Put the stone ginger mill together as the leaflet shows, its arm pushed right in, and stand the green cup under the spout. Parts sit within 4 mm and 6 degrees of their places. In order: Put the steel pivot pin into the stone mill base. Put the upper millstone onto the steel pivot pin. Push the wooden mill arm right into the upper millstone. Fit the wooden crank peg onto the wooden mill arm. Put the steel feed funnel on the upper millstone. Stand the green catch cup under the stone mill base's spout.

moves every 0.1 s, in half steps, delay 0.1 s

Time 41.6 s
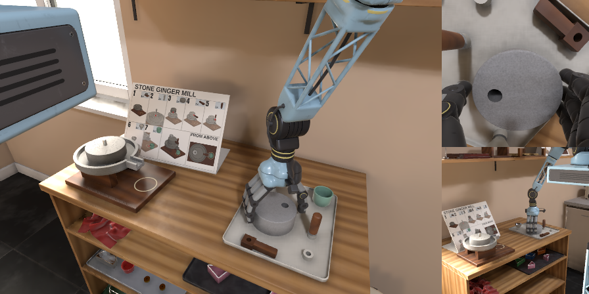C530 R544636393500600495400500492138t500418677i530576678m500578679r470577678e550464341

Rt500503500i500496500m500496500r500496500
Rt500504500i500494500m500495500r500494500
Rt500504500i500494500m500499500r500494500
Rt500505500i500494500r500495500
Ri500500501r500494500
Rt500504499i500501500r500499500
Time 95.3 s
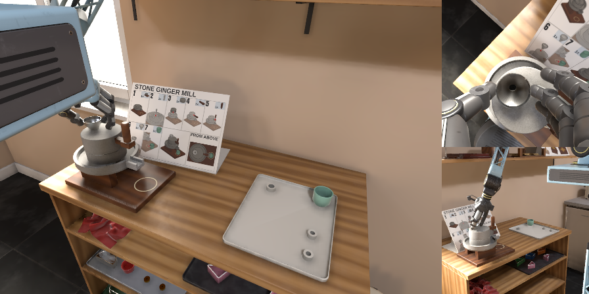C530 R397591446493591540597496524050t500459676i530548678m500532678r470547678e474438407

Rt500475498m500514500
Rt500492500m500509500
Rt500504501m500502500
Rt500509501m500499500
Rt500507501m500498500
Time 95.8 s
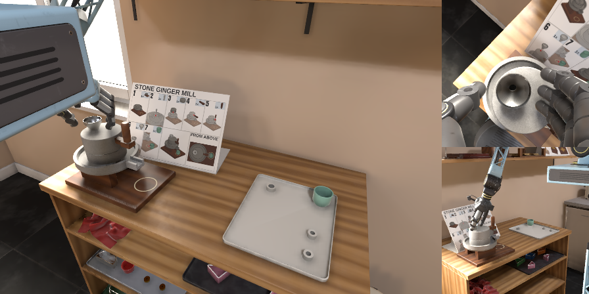C530 R397591446493591540597496524082t500442675i530548678m500547678r470547678e474438407

Rt500504500m500498500
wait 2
Rt500501500
hold
R501496498t500499500i500502500m500505500r500502500
R501482498i500503500r500503500
R503462499
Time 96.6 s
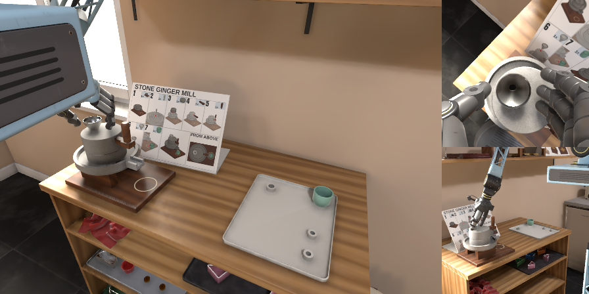C530 R397590446493591540597496524074t500449676i530548678m500546678r470547678e475437407

R516436497500504500500
R532420494500508500500
R563430488502514501500m500501500e540432450
R591454481502522501500e562456449
R609482478502526501500e573478455
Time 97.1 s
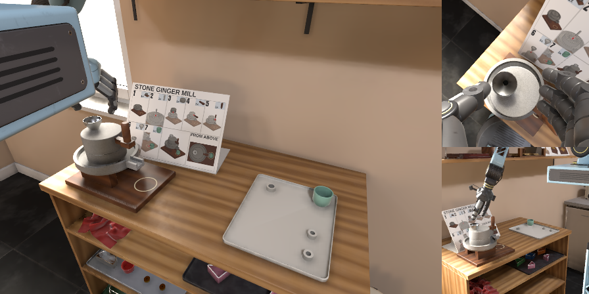C530 R407574444496591542599496517079t500448676i530550678m500550678r470550678e482420396

R611500479502526501500e573494460
R609514478502524501500e572510462
R610522476503524499500e572518463
R612526477503526499500e569522465
R609528478503526499500e569524465
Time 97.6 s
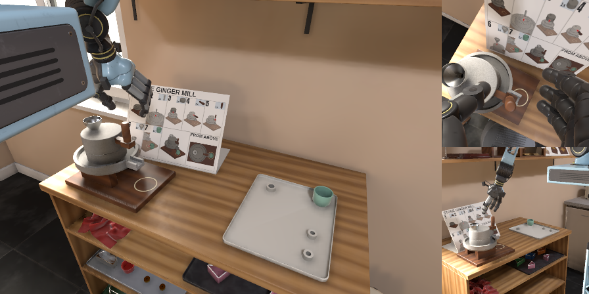C530 R433575439505590543600497496079t500448676i530550678m500550678r470550678e498421387

R607528478503526499500
R607528478503526499500
R607528478503526499500
R607526478503524499500e561524453
R609528478503524499500e559526453
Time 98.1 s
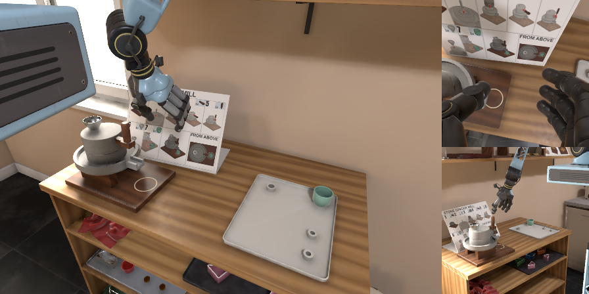C530 R465583433516589542595497470079t500448676i530550678m500550678r470550678e518428374

R609528478503526499500e554524453
R606528480503526499500e547522457
R607528478503526499500e545522454
R607526478501524498500e541522455
R607526478501524498500
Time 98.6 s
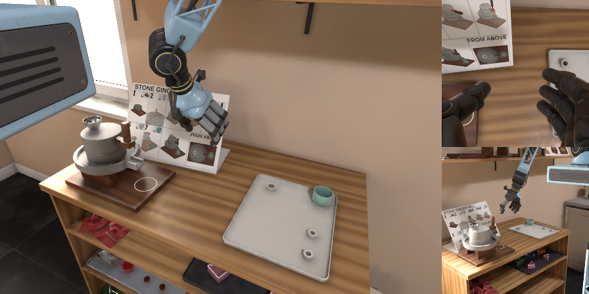C530 R492590428525588540587497451079t500448676i530550678m500550678r470550678e529433364

R608526480503526497500
R606528480503526497500
R607528478501526498500
R609526478501524498500e531524460
R608526480503524497500e530526462
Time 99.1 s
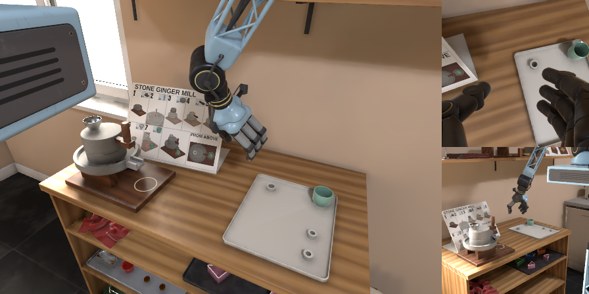C530 R521597422535587534573497432079t500448676i530550678m500550678r470550678e538438354

R607528478503526497500e526528467
R606528480501526496500e519522475
R606526480501524498500e516524478
R606528480501524498500e519528477
R608528480501524496500
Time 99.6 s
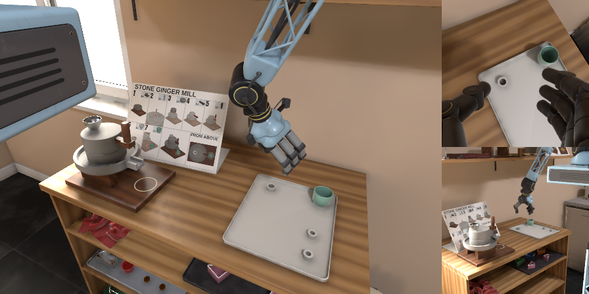C530 R550605416543586526556497417079t500448676i530550678m500550678r470550678e544445345

R608532480501524496500
R604536481501524496500
R595540482501524496500
R582544484501520498500
R556542490501514498500
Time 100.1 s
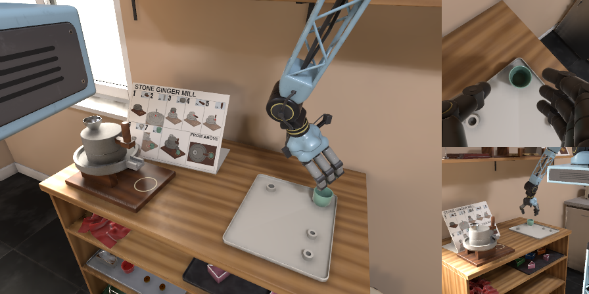C530 R578614411550585516536497407079t500448676i530550678m500550678r470550678e548454342

R529534495
R509518499501502498500e504522495
Re504512495
hold
hold
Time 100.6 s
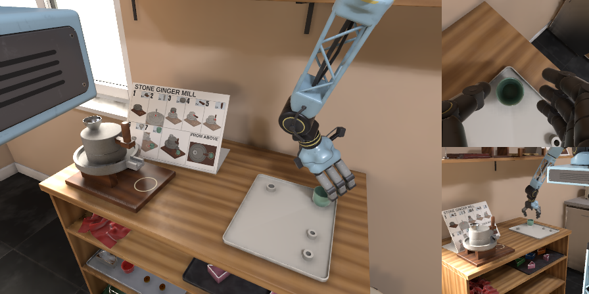C530 R587621409552585513530497405079t500448676i530550678m500550678r470550678e549462342

hold
R498500499
R497508501
R496520505
R496538507
